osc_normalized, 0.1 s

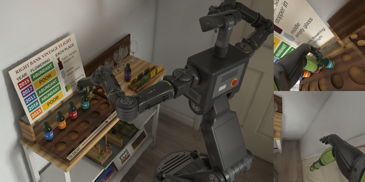R 365 -330 331, 0 0 -100, 96 -27 0, 96, tips 15 -12 123, 21 106 124, 4 106 125, -13 107 122, -28 104 102. L 425 536 140, 3 14 -99, -89 -44 -9, 15, tips 15 -31 124, 24 -60 125, 6 -62 126, -10 -43 56, -22 -42 51. Base. Camera -748 1101 1256, 60 -47 -65, -59 -81 4

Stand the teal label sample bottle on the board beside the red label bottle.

[0.000, 0.000, 0.000, 0.000, 0.000, 0.000, -1.00, 0.000, 0.000, 0.000, 0.000, 0.000, 0.000, 0.000, 0.000, 0.000, 0.000, 0.000, 0.000, 0.000, 0.000, 0.000, 0.004, 0.016, -0.006, -0.016, 0.004, 0.000, 1.00, 0.000, 0.000, 0.000, 0.000, 0.000, 0.000, 0.000, 0.000, 0.000, 0.000, 0.000, 0.000, 0.000, 0.000, 0.000, 0.000, 0.000, 0.000]
